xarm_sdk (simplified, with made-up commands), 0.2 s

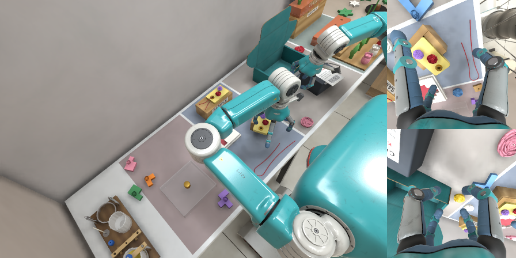R 387 -251 125, 30 2 -96, 26 96 10, 56, tips 0 -35 123, 34 0 123, 0 34 123, -34 0 123. L 327 -10 115, 0 0 -100, -89 -46 0, 98, tips 0 57 123, 92 0 112, 0 -55 123, -94 0 110. Base. Camera 110 453 822, 48 -30 -82, -67 -74 -12
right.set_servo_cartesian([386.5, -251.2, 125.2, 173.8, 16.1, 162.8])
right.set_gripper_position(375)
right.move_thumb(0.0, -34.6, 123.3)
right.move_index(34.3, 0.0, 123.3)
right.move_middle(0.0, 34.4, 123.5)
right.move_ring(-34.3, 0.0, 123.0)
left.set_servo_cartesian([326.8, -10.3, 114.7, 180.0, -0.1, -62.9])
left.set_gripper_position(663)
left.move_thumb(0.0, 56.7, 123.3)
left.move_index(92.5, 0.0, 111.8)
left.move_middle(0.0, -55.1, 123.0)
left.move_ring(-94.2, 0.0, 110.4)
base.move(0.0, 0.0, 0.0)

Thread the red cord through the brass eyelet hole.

right.set_gripper_position(376)
right.move_thumb(0.0, -34.7, 123.3)
right.move_index(34.5, 0.0, 123.3)
right.move_middle(0.0, 34.5, 123.4)
right.move_ring(-35.0, 0.0, 122.9)
left.set_servo_cartesian([316.5, -3.6, 103.4, 179.9, -0.1, -66.9])
left.set_gripper_position(562)
left.move_thumb(0.0, 51.7, 123.3)
left.move_index(96.0, 0.0, 108.2)
left.move_middle(0.0, -43.1, 123.0)
left.move_ring(-96.4, 0.0, 108.3)
